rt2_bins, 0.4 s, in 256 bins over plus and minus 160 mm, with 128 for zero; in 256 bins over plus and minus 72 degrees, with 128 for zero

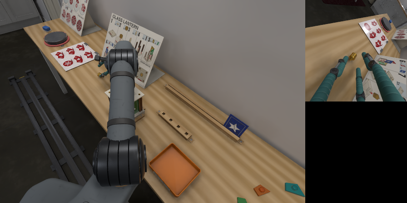R 769 311 864, 29 67 -69, 28 63 73, 54. Base. Camera 81 -139 1490, 64 14 -76, 24 -97 2

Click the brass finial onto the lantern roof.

0 134 148 103 128 128 128 147 128 128 128
